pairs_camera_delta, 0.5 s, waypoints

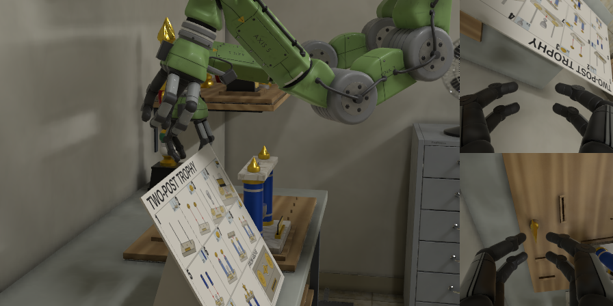R -101 7 1759, 0 98 19, 95 6 -31, 31, tips 19 -23 146, 18 24 146, -18 23 147, -18 -23 147. L -117 -43 1178, -39 92 6, 31 19 -93, 54, tips 18 35 134, 18 -35 134, -18 -34 134, -18 35 134. Base. Camera 1270, 0 -98 -19

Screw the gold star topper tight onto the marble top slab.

R: position x=-4 y=+20 z=+11 rotation rx=+0.1 ry=-7.2 rz=-1.1 grip=-1 thumb thumb_x=+0 thumb_y=+0 thumb_z=+0 index index_x=+0 index_y=+0 index_z=+0 middle middle_x=+0 middle_y=+0 middle_z=+0 ring ring_x=+0 ring_y=+0 ring_z=+0 | L: position x=+0 y=+0 z=+0 grip=+1 thumb thumb_x=+0 thumb_y=+0 thumb_z=+0 index index_x=+0 index_y=+0 index_z=+0 middle middle_x=+0 middle_y=+0 middle_z=+0 ring ring_x=+0 ring_y=+0 ring_z=+0 | base forward=+0 left=+0 turn_left=+0.0
